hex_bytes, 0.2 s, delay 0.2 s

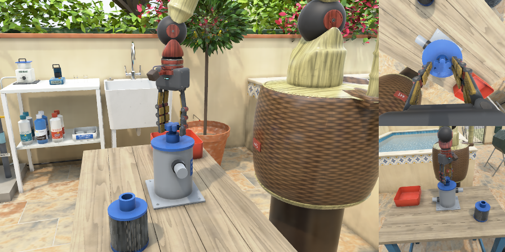R -48 270 855, 0 100 0, -82 0 57, 58. Camera 1291, 0 30 95, 100 0 0

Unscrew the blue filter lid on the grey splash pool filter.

8008007FA7EB810811BE4
